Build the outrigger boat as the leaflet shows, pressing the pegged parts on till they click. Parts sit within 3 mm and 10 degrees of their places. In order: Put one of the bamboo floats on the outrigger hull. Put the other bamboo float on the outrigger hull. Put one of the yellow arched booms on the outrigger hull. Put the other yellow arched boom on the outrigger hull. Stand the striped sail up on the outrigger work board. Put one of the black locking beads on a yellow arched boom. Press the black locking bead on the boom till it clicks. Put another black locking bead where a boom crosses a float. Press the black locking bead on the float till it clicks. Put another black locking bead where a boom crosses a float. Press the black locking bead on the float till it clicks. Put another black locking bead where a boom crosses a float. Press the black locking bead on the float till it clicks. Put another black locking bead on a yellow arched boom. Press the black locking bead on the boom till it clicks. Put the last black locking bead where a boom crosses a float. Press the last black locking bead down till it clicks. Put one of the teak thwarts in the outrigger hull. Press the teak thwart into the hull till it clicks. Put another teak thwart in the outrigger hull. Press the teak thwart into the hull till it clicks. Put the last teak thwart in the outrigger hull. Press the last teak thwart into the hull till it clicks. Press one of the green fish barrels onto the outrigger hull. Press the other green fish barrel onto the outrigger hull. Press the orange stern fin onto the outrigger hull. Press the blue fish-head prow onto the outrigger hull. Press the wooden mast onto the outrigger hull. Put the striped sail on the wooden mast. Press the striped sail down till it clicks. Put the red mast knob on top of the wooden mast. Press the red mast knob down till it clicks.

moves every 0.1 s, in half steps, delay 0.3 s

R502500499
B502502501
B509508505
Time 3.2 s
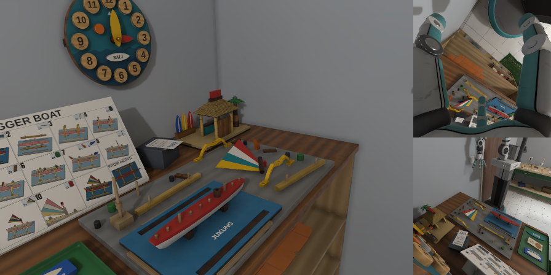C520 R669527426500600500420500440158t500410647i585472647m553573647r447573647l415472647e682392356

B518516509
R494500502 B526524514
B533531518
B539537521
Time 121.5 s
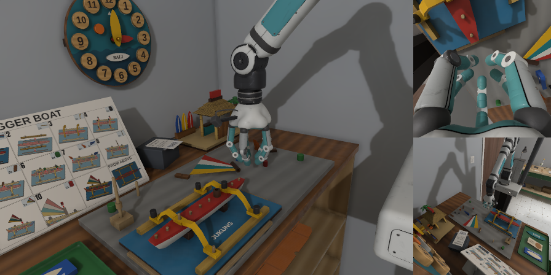C520 R525577421500600499546501589030t500477646i522493647m513519647r486518646l478493647e584449372

R507498605502506499500
R507498605501506502500
R507498605501506502500
R507500605503506500500
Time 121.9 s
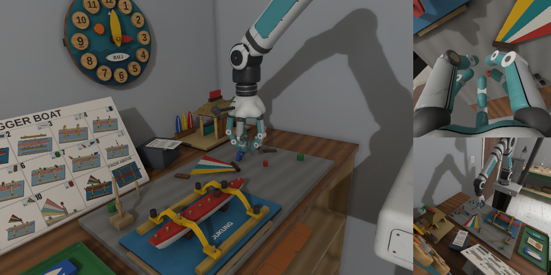C520 R526577445500600499550501586030t500477646i522493647m513519647r486518646l478493647e580454384

R507500605502506499500
R507500602500506500500
R508506600501504502500
R505530584503504500500
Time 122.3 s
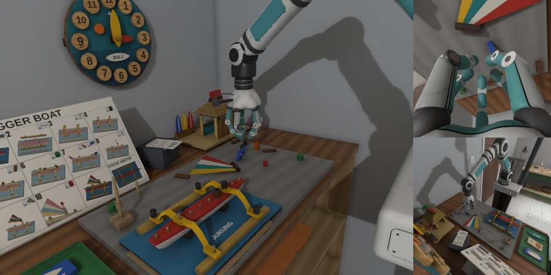C520 R527577468500600500554501584030t500477646i522493647m513519647r486518646l478493647e577462397

R504552562
R503556533503502500500
R500546510501502502500
R502524499
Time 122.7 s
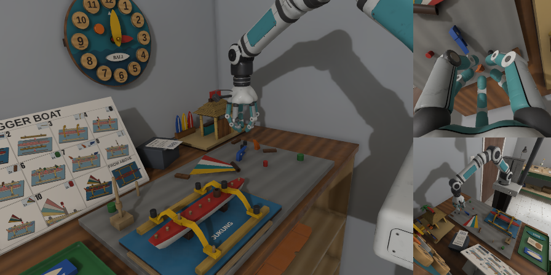C520 R528580490500600499557501582030t500477646i522493647m513519647r486518646l478493647e575475410

hold
hold
hold
hold
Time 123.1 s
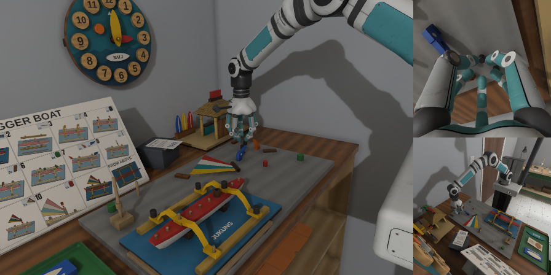C520 R528590494500600499558501581030t500477646i522493647m513519647r486518646l478493647e573482415

hold
R500498497
hold
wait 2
R500518497
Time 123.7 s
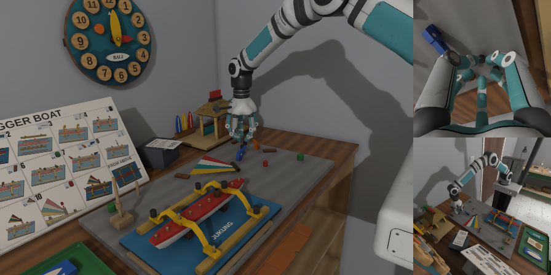C520 R528590494499600500558500581030t500477646i522493647m513519647r486518646l478493647e573482415

R502536496
R502542496
R502534499
R502520499
hold
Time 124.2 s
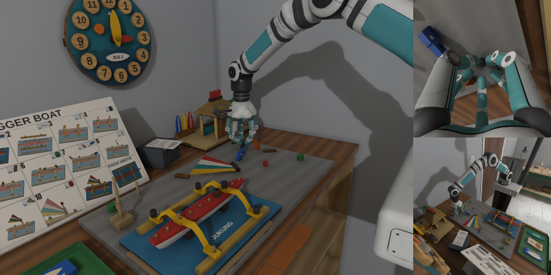C520 R528594494500600500558501581030t500477646i522493647m513519647r486518646l478493647e572483416

hold
Rt500501500i497501499m499499500r501499500l502501500
Rt500505500i494502499m497496500r503497500l505502500
hold
Rt500505500i495501500m497496500r503496500l505502500
